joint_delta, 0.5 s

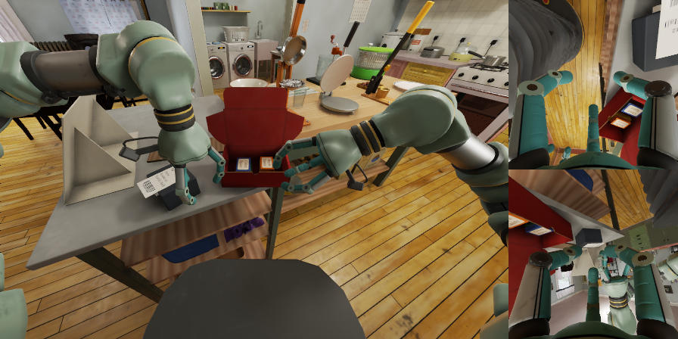R joints 78 52 -52 130 -95 77 109, 382 -67 1021, 11 77 -63, -66 52 53, 39, tips 0 -28 147, 24 14 147, -24 14 147. L joints 116 36 -89 119 -100 114 105, 371 133 998, -3 -1 -100, 53 84 -2, 69, tips 0 42 146, 37 -21 146, -37 -21 146. Torso joints 242. Base. Head 0 42. Camera 103 4 1285, 74 0 -67, 0 -100 0

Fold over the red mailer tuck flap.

R501501502505500500505501t500500500i500500500m500500500 L501501502505501501504501t500500500i500500500m500500500 B501499500
